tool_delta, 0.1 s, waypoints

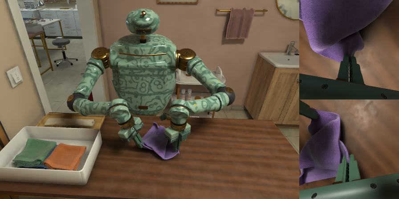R -42 637 665, 42 91 -4, -55 22 -81, 3. L 121 649 653, 0 100 -2, 84 1 55, 4. Base. Camera 686, 0 51 86, 100 0 0

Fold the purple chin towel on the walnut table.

R514517446495500481499 L487482451503497474499 B500500500
